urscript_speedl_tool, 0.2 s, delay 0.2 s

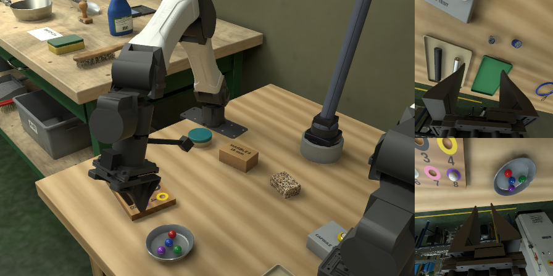R -129 525 609, -20 94 -29, 78 -2 -63, 29. L 245 488 394, 0 100 3, 76 2 -65, 75. Camera 599, 0 53 85, 100 0 0

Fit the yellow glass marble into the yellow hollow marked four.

speedl(in_tool([0.103, -0.174, -0.047, -0.05, 0.10, -0.18]), a=5) # right
rq_move(158) # right
speedl(in_tool([0.000, 0.000, 0.000, 0.00, 0.00, 0.00]), a=5) # left
rq_move(0) # left
